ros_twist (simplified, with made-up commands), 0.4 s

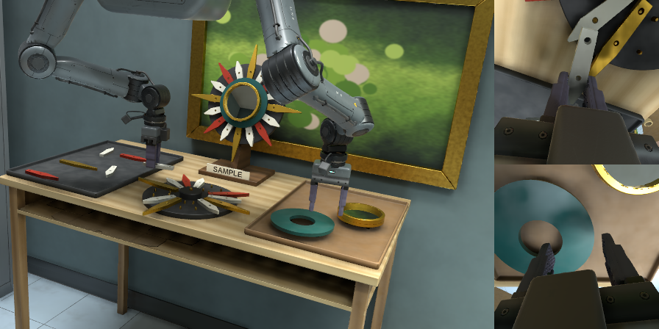R 135 -440 877, 0 0 -100, 21 -98 0, 65. L 178 135 876, 0 1 -100, -97 -24 0, 23. Base. Camera -1137 -743 1358, 88 38 -28, 41 -91 9

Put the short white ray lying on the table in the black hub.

right_twist: {linear: {x: 0.000, y: 0.000, z: 0.000}, angular: {x: 0.00, y: 0.00, z: 0.00}}
right_gripper: {position: 0.065}
left_twist: {linear: {x: -0.151, y: -0.102, z: -0.038}, angular: {x: -0.01, y: -0.01, z: 0.06}}
left_gripper: {position: 0.014}
cmd_vel: {linear: {x: 0.000, y: 0.000}, angular: {z: 0.000}}
